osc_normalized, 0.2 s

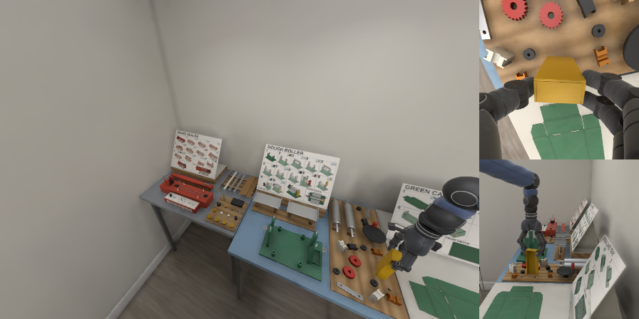R 670 -402 147, 0 0 -100, 96 -27 0, 52, tips 0 -37 176, 15 37 178, -15 37 178. Base. Camera 138 28 823, 75 35 -56, 42 -91 -1

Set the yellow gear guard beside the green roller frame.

[-0.001, -0.003, 0.114, 0.000, 0.000, 0.000, 0.52, 0.000, 0.000, 0.000, 0.000, 0.000, 0.000, 0.000, 0.000, 0.000, 0.000, 0.000, 0.000]
